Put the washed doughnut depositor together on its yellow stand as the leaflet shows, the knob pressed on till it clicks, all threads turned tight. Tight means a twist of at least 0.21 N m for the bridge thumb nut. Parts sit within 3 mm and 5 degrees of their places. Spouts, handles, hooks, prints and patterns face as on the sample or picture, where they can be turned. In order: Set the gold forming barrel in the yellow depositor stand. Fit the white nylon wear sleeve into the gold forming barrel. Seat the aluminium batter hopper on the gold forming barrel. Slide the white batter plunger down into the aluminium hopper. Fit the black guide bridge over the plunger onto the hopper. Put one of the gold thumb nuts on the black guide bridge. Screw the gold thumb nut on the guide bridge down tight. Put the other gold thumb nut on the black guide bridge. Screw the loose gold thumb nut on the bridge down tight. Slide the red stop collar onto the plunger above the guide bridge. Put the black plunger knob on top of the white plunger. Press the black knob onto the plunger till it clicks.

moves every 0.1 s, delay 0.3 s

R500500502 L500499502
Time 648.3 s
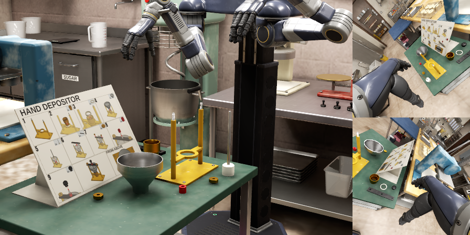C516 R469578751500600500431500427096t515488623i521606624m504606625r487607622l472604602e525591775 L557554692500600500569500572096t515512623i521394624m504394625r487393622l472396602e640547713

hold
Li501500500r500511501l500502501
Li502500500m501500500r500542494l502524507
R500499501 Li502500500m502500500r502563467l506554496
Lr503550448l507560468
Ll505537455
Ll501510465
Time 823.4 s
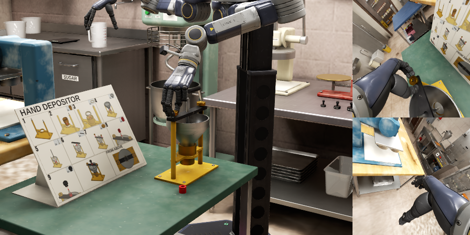C516 R424559818500600500403500475096t515488623i521606624m504606625r487607622l472604602e474537894 L500605649500600500534500594029t517475624i523431625m506431625r490459556l478459552e585530670

L501500501500452499500r500500502l500500502e452513485
L502501502501452499500r500499505l500500502e453505490
L501500502501454499500t499498500i500502500m501502500r500500507l501502505e455488495
L500499501500461499500t499494499r500500505e461479499
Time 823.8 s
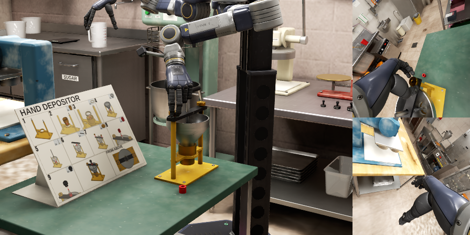C516 R423559818500600500403500475096t515488623i521606624m504606625r487607622l472604602e474537894 L500605648499600500473500596032t516477624i523430625m506430625r490460559l478459554e570534664

L500498501500471500500t499497500m500502500r500500503e471480502
L501499501500485500500t499496500i500504500m500504500
L502499501500498500500t500502500m500504500
L502499501500507500500i500504500m500501500
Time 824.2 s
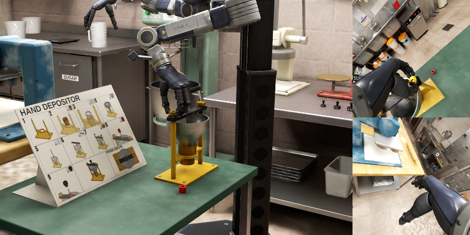C516 R424559818500600500403500475096t515488623i521606624m504606625r487607622l472604602e474537894 L499606648500600500421500562027t515474624i523432625m507432625r490460565l478461559e552530661

L501499500500514500500t500494499i500501500m500501499e506494501
L501499500500530500500t501485497i499505499m500505498r500500497l500499498
L501500501500546500500t501482496i499505498m500506498l501500497e531494504
L502499501500553500500t500487497r500500497l501499497
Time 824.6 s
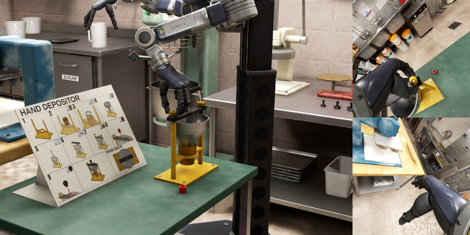C516 R424559818500600500403500475096t515488623i521606624m504606625r487607622l472604602e474537894 L500605648500600500421500561026t515475624i523435625m506434625r490460566l478461559e550528662

L502499500500555501500t500486496i500505498m499506498r500500497l501499498
L502500500500555501500t500484495i499507498m499508497r500500497l501500498
L502499500500554500500t500482494i499507498r500500497l500500498e556503520
L502499500499548500500t499480493i499508497m500509496r500500497l500500498
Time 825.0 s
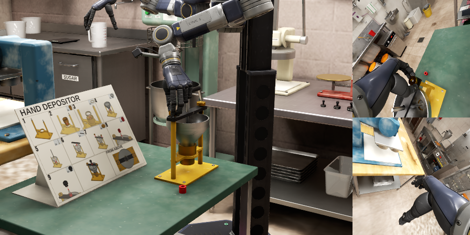C516 R424559818500600500403500475096t515488623i521606624m504606625r487607622l472604602e474537894 L499605649500600500486500599022t516472624i523435625m506435625r490460562l479460556e567523665

L502499500499543501500l500500498e540506520
L502499499500535501500r500499497l500499498e527505515
L501498499500520501500i499509498l500499498
hold
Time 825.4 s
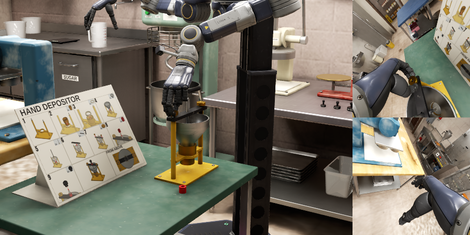C516 R424559818500600500403500475096t515488623i521606624m504606625r487607622l472604602e474537894 L500606649501600500548499588021t517470624i523435624m506435624r490460559l479460554e584524671

L501499499499501501500t498481494r499499499l500499499
hold
hold
L501499499500499500500t499487496i499505498m500506498r500499500
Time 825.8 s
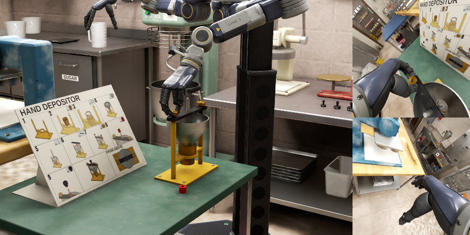C516 R424559818500600500403500475096t515488623i521606624m504606625r487607622l472604602e474537894 L500606649500600500569500573021t517471624i524436625m506435624r491459557l479459552e591524675

L501499499500497500500t500497500i500501500m500502500r501500500
L501499499500492500500t500501500i500499500m500499500
L501499499500486500500t500502500i500497500m500498500r500501500
L501500500500473500500t500502500i500496500m500496500e483510487
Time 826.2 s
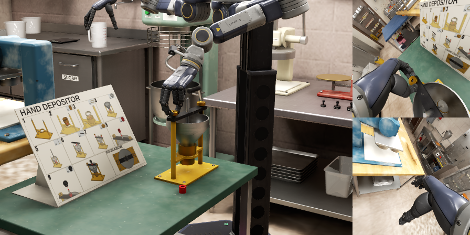C516 R424559818500600500403500475096t515488623i521606624m504606625r487607622l472604602e474537894 L499606649500600500568500574022t516472624i524435625m506434625r490458556l478458551e591525675

L501500501500460500500t500502500m500497500
L500499500500454500500m500499500e459511477
L500500500500452500500t500502500i500499500r500500503l500502502
L500500501500452500500m500499500r500501504l500502504e449512482
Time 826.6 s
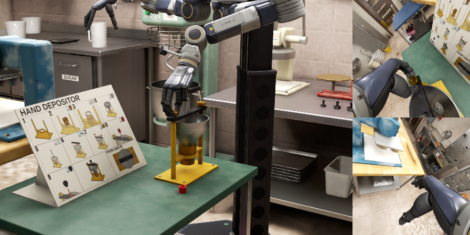C516 R424559818500600500403500475096t515488623i521606624m504606625r487607622l472604602e474537894 L500605649500600500534500594029t516475624i524432625m506431625r490459556l478458551e584529670

L501500502500452499500m500499500r500500503
L501499502500452499500i500499500r500500504l501501503e455512489
L501499502500454499500t499499500m500499501r500500506l501501505e456494494
L501500502500461499500t500493499i500502500m500502500r500500505e461480499
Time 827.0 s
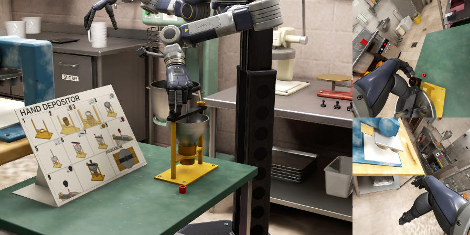C516 R424559818500600500403500475096t515488623i521606624m504606625r487607622l472604602e474537894 L499606648499600500473500596031t516477624i524431625m506430625r490460560l478460554e570533664

L501499501500471500500t499496500m500502500e473483501
L501498501500485500500t499500500i500504500m500505500
L501499500500497500500t500502500i500504500e494494501
L502500500501506500500m500504500e501496501
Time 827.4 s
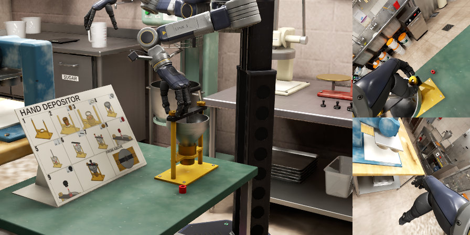C516 R423559818500600500403500475096t515488623i521606624m504606625r487607622l472604602e474537894 L499606649500600500419500559027t515474624i524432625m506431625r490460565l479461559e550530661

L501499501500515500500t501495499i499500500m500501499
L500499501500531500500t501485497i499503499m500504498r500500498l500499498
L500499501500546500500t502478494i499507498m500508497r500500497l501500497e529485505
L502499500500553500500t501479493i499509497m499510496l501500497e541488508
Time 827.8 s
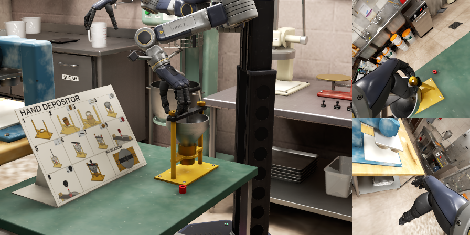C516 R424559818500600500403500475096t515488623i521606624m504606625r487607622l472604602e474537894 L500605648500600500423501564025t515475624i524435625m506435625r490459566l479461559e551528662

L502499500500554501500t501479493i499510497m499511496r500500497l501500497e551497511
L502499500500553501500t500479493r500500497
L502499500500552501500l500500498
L502499500500547500500t499479493r499500497l500500498e547505520
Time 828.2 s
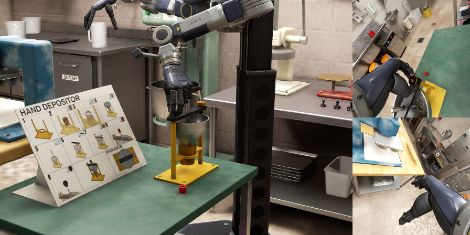C516 R424559819500600500403500475096t515488623i521606624m504606625r487607622l472604602e474537894 L499606649501600500476500597021t517471624i523436625m506435625r490460563l479461556e562524664

L502499500500542500500
L501499499500536501500r500499497l500499498e527501516
L501499499499521501500
hold
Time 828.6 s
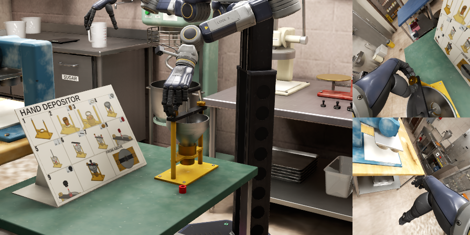C516 R424559818500600500403500475096t515488623i521606624m504606625r487607622l472604602e474537894 L499606649501600500547499588021t517471624i524436625m505435625r490460559l479461554e584524671

L501499499500501501500t499479493r499499499l500499499
hold
hold
L501499499500498500500t499485496i499506499m500507498
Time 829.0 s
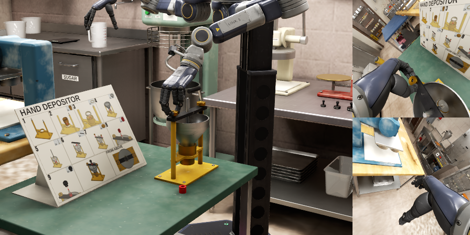C516 R424559818500600500403500475096t515488623i521606624m504606625r487607622l472604602e474537894 L499606649500600499569500572021t517471624i524436625m505435625r490459557l479459552e591524675

L501499499500496500500t500496499i500502499m500502499
L501499499500492500500t500501500i500499500m500499500
L501499499500486500500t500502500i500498500m500498500
L501499500500473500500t500503500i500496500m500497500e483509487
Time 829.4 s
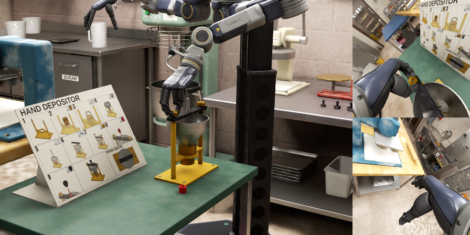C516 R424559818500600500403500475096t515488623i521606624m504606625r487607622l472604602e474537894 L499606649500600499567500574022t516472624i524436625m505435625r490458557l478459551e591525675

L501500501500460500500m500496500
L500500501500454500500i500497500m500498500e459512477
L500500501500452500500t500502500i500499500m500499500r500500502l500501502
L500499501500452500500i500499500m500499500r500500504l501502503e450512482
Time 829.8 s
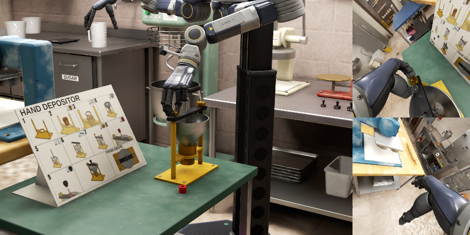C516 R424559818500600500403500475096t515488623i521606624m504606625r487607622l472604602e474537894 L500605648500600500542500591028t516475624i524432625m506432625r490458557l478459551e588527672

L501499501500452500500
L502500501500452499500t499500500r500500503l501502503e456512489
L501500502501454499500t499498500i500501500m501502500r500501506l500500506e456494494
L501500502500461499500t499494499r500501505l500500504e460480499
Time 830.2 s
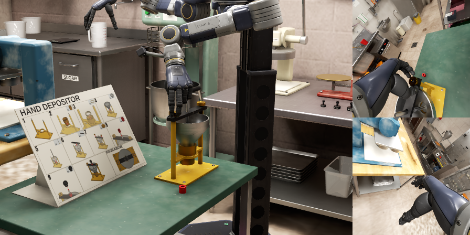C516 R424559818500600500403500475096t515488623i521606624m504606625r487607622l472604602e474537894 L499605648499600499464500593032t516477624i524430625m506430625r490458560l479461554e565535663

L500499501500471499500t500497500r500501504l500499503e472483501
L500498501500485500500t500501500i500503500m500504500
L502499501500497500500t500502500m500504500e496495501
L502500500500506500500i500503500m500499500
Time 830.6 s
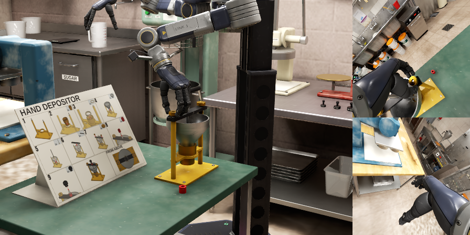C516 R424559818500600500403500475096t515488623i521606624m504606625r487607622l472604602e474537894 L500606649501600500422501562028t515475624i524431625m506432625r490459565l478461559e552532661

L501499500500515500500i500503501m500498500
L500499501500531501500t500496499i499500500m500502499
L501500501500546501500t501487497i499503499m500508498r500500497l501500498e528484506
L502500501500553500500t502479494i499507497m499511496e542493507
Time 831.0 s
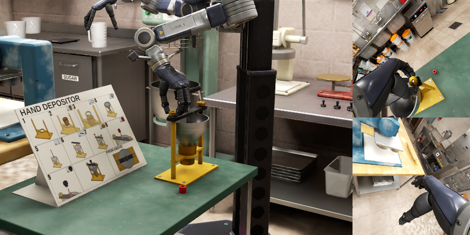C516 R424559818500600500403500475096t515488623i521606624m504606625r487607622l472604602e474537894 L500606648501600500421501561027t515476624i524434625m506433625r490460566l478461560e549529662

L502499501500554500500t501479494i499509497m499510497r500500497l501500497
L501499500500553500500i499509497r500500497
L501499500500551500500i499510497r500500497l501500498e554503519
L501499500500547501500m500509496r500500497l500500498
